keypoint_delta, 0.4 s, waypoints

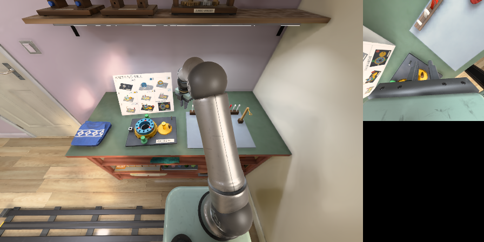R 15 553 596, 0 100 0, 72 1 -69, 24. Base. Head 0 50. Camera 724, 0 77 64, 100 0 0

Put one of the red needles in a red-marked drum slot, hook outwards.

R590491554499501477501501521 B500499500
